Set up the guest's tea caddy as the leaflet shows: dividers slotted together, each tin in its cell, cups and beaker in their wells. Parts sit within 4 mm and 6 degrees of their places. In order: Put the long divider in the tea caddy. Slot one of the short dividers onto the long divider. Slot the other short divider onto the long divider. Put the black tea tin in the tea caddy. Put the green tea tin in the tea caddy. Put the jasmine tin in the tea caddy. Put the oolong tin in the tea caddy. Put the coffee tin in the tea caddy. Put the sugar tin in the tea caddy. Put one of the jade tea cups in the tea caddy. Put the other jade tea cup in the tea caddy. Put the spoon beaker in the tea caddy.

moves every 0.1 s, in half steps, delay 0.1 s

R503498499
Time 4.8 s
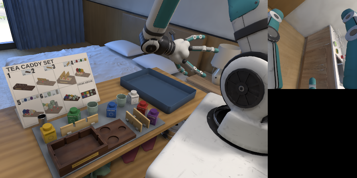C531 R571572436590531531535493407158t500410647i585472647m553573647r447573647l415472647e538468366

Ri502499499l498499499
Ri510497495l490497495
Ri519494489l481494489
Ri518494489l482494489
Ri516495489l484495489
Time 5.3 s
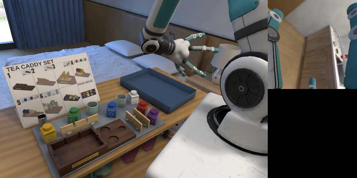C531 R571572436590531531535493407158t500410647i598468640m553573647r447573647l402468640e538468366

Ri512496491l488496491
Ri507498494l493498494
Ri504499496l496499496
hold
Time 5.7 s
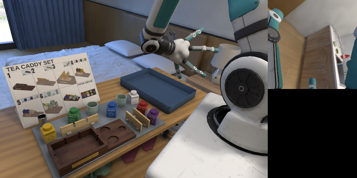C531 R571572436590531531535493407158t500410647i611464630m553573647r447573647l389464630e538468366

R499500497503502503500t500504500m498497500r502497500
R494500498507504504500t500507500m496494500r504494500
R488502498512508508500t500510500m494492500r506492500
R479504500520514515500t500510500m494492500r506492500
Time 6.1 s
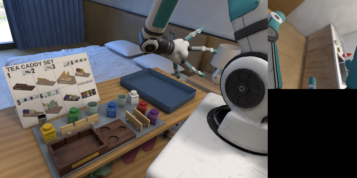C531 R570572436590532531533497406153t500415647i612464629m550568647r450568647l388464629e538468366

R468506501529520522500t500509500m494491500r506491500
R458508499538524527500t500507500m494491500r506491500
R446510500543530530500t500505500m494491500r506491500
R437512499546534533500t500505500m493491500r507491500
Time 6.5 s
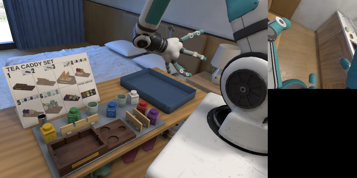C531 R560575436588542524512530405126t500427647i613464629m541556647r459556647l387464629e535469365

R432514497546536533500t500506500m493491500r507491500
R428512496546538533500t500507500m493491500r507491500
R423512497544540535500t500508500m493491500r507491500
R420512496541542536500t500508500m493491500r507491500
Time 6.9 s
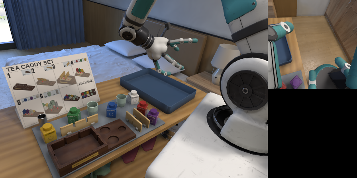C531 R546578436582554518480557420106t500434647i613464629m534547647r466547647l387464629e531470365

R414510494540544533500t500509500m493491500r507491500
R410508493540546533500t500509500m493490500r507490500
R407508490537546535500t500508500m493490500r507490500
R403506488535548534500t500509500m493490500r507490500
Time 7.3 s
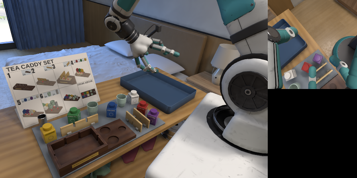C531 R523581434569572510438566458077t500446647i613464629m525535647r475535647l387464629e526471364

R399502487531550535500t500510500m493490500r507490500
R396500484529552534500t500511500m493490500r507490500
R395498482527552534500t500511499m493490499r507490499
R391496478523552532500t500511499m493490499r507490499
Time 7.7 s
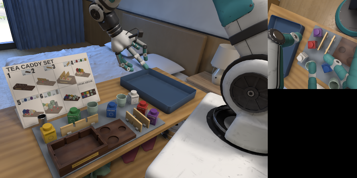C531 R502582431555584505416555496054t500457647i613464629m518525647r482525647l387464629e523472363

R392492477519554533500t500511500m496495500r504495500
R392488477515554532500t500512500m497496500r503496500
R395484475511552531500t500511500m497497500r503497500
R396480471508550528500t500511500m498497500
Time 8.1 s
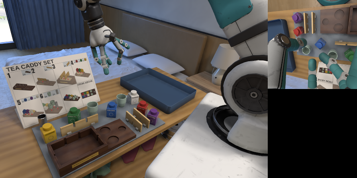C531 R477581426535594500413532538033t500471647i613464629m513518647r487518647l387464629e519474362

R401478469504548526500t500503498m497496498r503496498
R407478469502546526500t500512493i498500502m492489493r508489493l502500502
R420478473502540521500t500502500i501500500m500499500r500499500l499500500
R438480478499532516500m502502502r498502502
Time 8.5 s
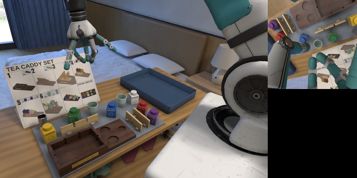C531 R455576419516599494429515568014t500482643i612464629m508511643r493511643l388464629e515475360

R457486484498522512500t500497504i501500500l499500500
R474490490500514508500t500503499i498500501m498498499r501498499l502500501
R489494494500506506500t500501500i499500501m501501500r499501500l501500501
R498496499
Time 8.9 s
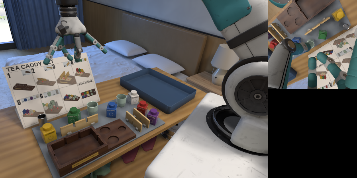C531 R445574416507599492439511578018t500482645i612464630m510513646r490513646l388464630e513475359

hold
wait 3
R504498499
R506496500
R506496500
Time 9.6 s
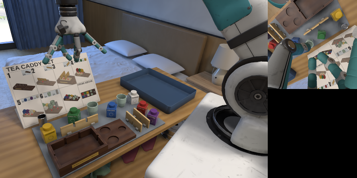C531 R445574416506599492439510578022t500481646i613463629m511515646r489515646l387463629e513475359

hold
hold
hold
R503502499
R503508499e497512501
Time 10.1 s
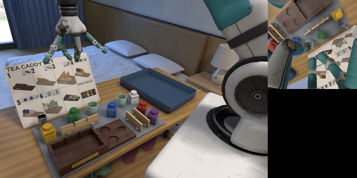C531 R445574416506599492439510578022t500481646i613463629m511515646r489515646l387463629e514475359

R504516499e497522501
R504524501e499532502
R502532501e497538501
R503542499e497544503
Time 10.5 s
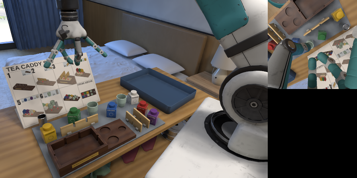C531 R445580416506599492439510578022t500481646i613463629m511515646r489515646l387463629e514481359

R503548499e497546503
R504550499e497546503
R504546501e497546503
R504540501e497546503
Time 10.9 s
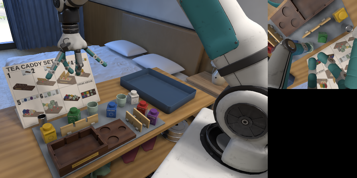C531 R445590416506599492439510578022t500481646i613463629m511515646r489515646l387463629e513488359

R503538499e497544501
R503540499e497544501
R503542499e497544501
R503538499e497544501
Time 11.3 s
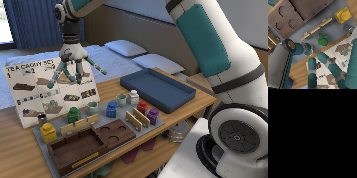C531 R445600416506599492439510578022t500481646i613463629m511515646r489515646l387463629e513500359

R502538501e497544501
R504540501e497544503
R504540501e497544501
R503540499e497544501
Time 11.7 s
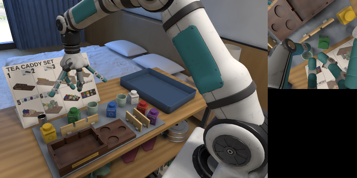C531 R445608416506599492439510578022t500481646i613463629m511515646r489515646l387463629e513507359

R503538499e497544501
R503538499e499544502
R502542501e497546501
R502542501e497546503
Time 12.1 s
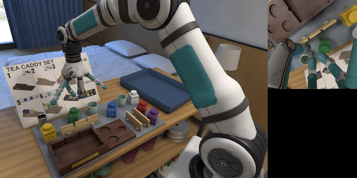C531 R445618416506599492439510578022t500481646i613463629m511515646r489515646l387463629e513518359

R503540499e499544502
R504538499e499544502
R504540499e499546502
R502544501e497546503
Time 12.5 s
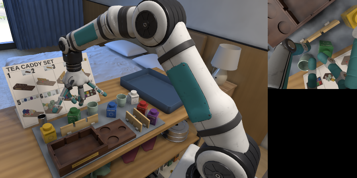C531 R445626416506599492439510578022t500481646i613463629m511515646r489515646l387463629e513525359

R502540501e497544503
R502536501e497542501
R503532499e500542500
R503524499e500538500
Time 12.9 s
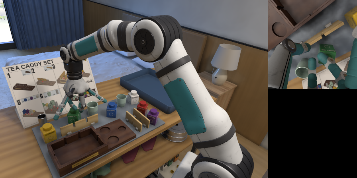C531 R445636416506599492439510578022t500481646i613463629m511515646r489515646l387463629e513537359

R502514501e500526500
R502506501
hold
hold
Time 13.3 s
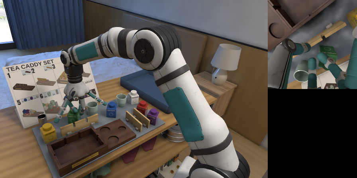C531 R445638416506599492439510578022t500481646i613463629m511515646r489515646l387463629e514540358

hold
hold
R502508501
R502520501
R499536502
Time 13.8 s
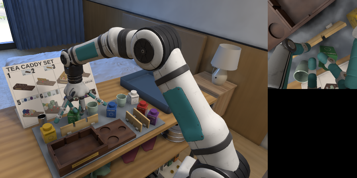C531 R445639416506599492439510578022t500481646i613463629m511515646r489515646l387463629e513540359

R499548502498502499500
R502552501
R502544501
R503532499
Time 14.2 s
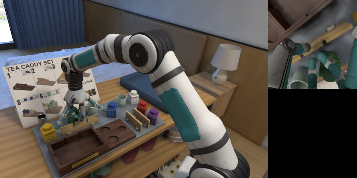C531 R445650416507599491439511579022t500481646i613463629m511515646r489515646l387463629e510545362

R502520501
hold
hold
R503498499t500501500m499499500r501499500
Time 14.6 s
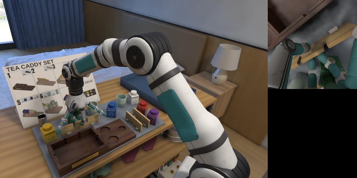C531 R445654416507599491439511579022t500481646i613463629m511515646r489515646l387463629e509546362

Rt500504500m497497500r503497500
hold
Rt500504500m497496500r503496500
Rt500504500m497496500r502496500
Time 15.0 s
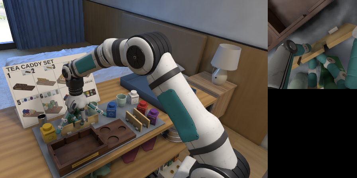C531 R445654416507599491439511579016t500484646i613463629m509513647r491513646l387463629e510545362

Rt500504500m497496500r502496500
Rt500504500m497496500r503496500
Rt500501501m497495500r503496500
Rt500505497m496495497r504495497
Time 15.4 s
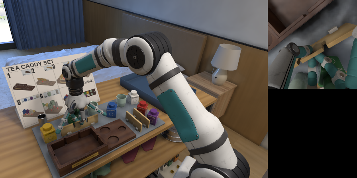C531 R445654416507599491439511579008t500488647i613463629m507510648r493510647l387463629e510545362

Rt500518488i497501502m490487489r510487489l503501502
Rt500528477i494502505m485480480r515480480l506502505
Rt500529476i494502505m484478479r516479479l506502505
Ri494502505r516479480l506502505
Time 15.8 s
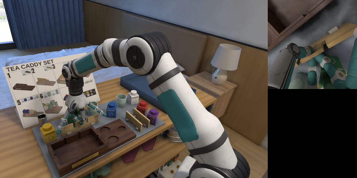C531 R445654416507599491439511579004t500489646i609464632m506508646r494508646l391464632e510545362

Rt500528478i494502505m484478480l506502505
Ri494502505l506502505
Ri494502504r515478481l506502504
Ri494502504l506502504
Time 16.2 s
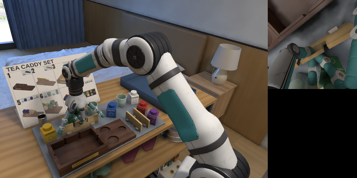C531 R445654416507599491439511579003t500490645i603467638m505508646r494508646l397466638e510545362

R503496499
R503484499i495502503l505502503
R503468499
R505442491
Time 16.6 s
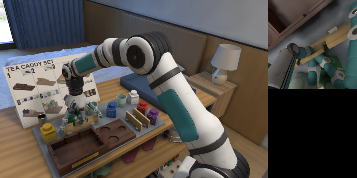C531 R445653416507599491439511579003t500490645i597469641m505508646r494508646l403468642e510545362

R507424477500500500500i497501502l503501501
R510434449502500501500
R514458421503500499500m484478479l503501501
R517478405l503501502
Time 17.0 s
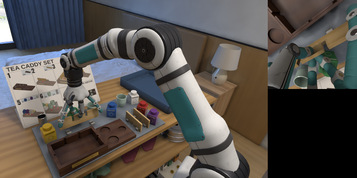C531 R446639408506600493439510579003t500490645i593470644m505508646r494508646l408470644e516535353

R519492399501500498500i500500499
R518498403503500499500
R517500413
R512508441501500498500i497501501m484477479
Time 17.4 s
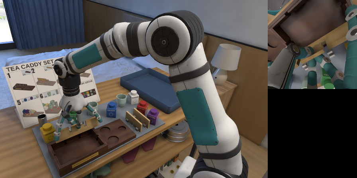C531 R449638389507600494439509579003t500490645i592470644m505508646r494508646l410471645e521529344

R507514471
R505510491
hold
hold
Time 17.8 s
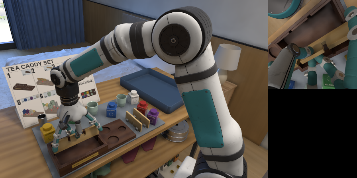C531 R451640381508600495439509579003t500490645i590471645m505508646r494508646l411471646e523527340

R502498501
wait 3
R502498501
Rr514478482l499500499
hold
hold
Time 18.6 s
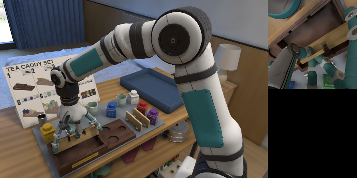C531 R451640381508600495439509579003t500490645i589471645m505508646r494508646l411471645e523527340

R502500501501500503500m484477478l501500500
R504504499506496506500
R505506497508496507500
R505508497505498504500
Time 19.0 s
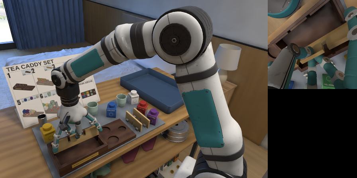C531 R451641381506600497438506579003t500490645i589471645m505508646r494508646l411471645e524527339

R502508501
R500506500
R500502500
R502504501499500502500
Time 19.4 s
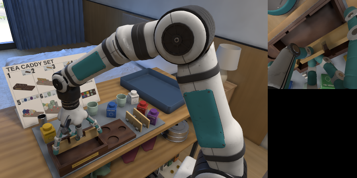C531 R451643381505600499438504578003t500490645i589471645m505508646r494508646l411471645e524527339

R504508501499500504500
R504510501497500503500
R504508501
R504508501499500502500
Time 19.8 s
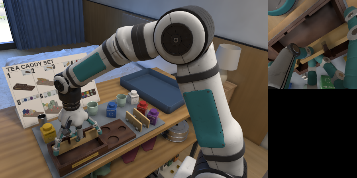C531 R451644381503600498437503578003t500490645i589471645m505508646r494508646l411471645e523527340

R504508501499500502500
R504508501
R504510501
R503510499
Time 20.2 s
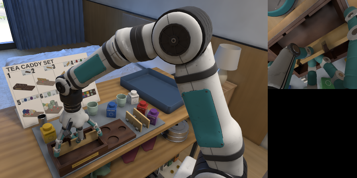C531 R451647381503600498437504578003t500490645i589471645m505508646r494508646l411471645e523527340

R503508499
R502508501
R504510501
R504510501
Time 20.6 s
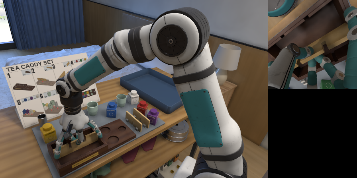C531 R451649381502600498437503578003t500491645i589471645m505508646r494508646l411471645e522528341

R503508499
R503508499t499527479m483477478r514479482
R502506501
hold
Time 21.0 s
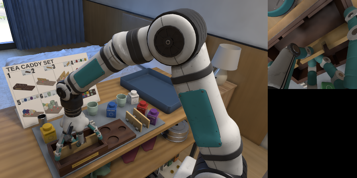C531 R451652381502600498437503578003t500490645i589471645m505508646r494508646l411471645e521529341

hold
hold
R504502501499500502500
R504502499501500503500
R504502499
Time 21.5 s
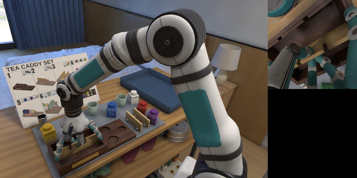C531 R451652381502600497437504578003t500490645i590471645m505508646r494508646l411471645e521529342

R504504499501500503500
R504504501
hold
Rt499527479m483476477
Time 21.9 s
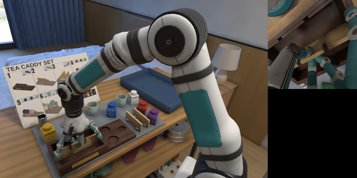C531 R451652381501600498437502578003t500491645i590471644m505508646r494508646l411471645e521528341

Rt499527479
R502498501500500500500t499527479
Rt499527479
Rt499527479
Rt499527479
Rt499527479
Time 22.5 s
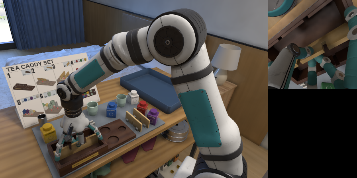C531 R451652381502600498437503578003t500490645i590471644m505508646r494508646l411471645e521529341

R502498501t498527479
Rt498527479
Rm484476477r513479482
hold
R502498501500500500500t500521485m488481483r509484487
Rt500508495m497493495r502494496
Rt500499500i501500500m502500500r498500500
Ri501500500m502500500r498500500
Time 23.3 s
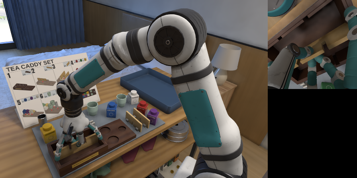C531 R451652381502600498437503578004t500490645i590471645m505508646r493508646l411471645e521529341

Ri499500500m502500500r498500500
Rt500500499i499500500m501500499r498500499
Rt500498499m502502499r498502499
Rt500494500i507498496m504506500r496506500l493498497
